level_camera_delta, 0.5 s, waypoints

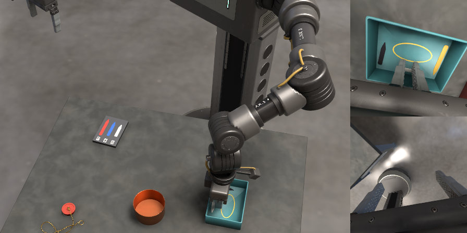R -415 1050 1349, 0 100 0, -74 0 67, 110. L 128 1257 801, 0 100 0, -22 0 -98, 16. Camera 1275, 0 75 67, 100 0 0

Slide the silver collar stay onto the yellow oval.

R500500500500500500500 L486501502500499501500
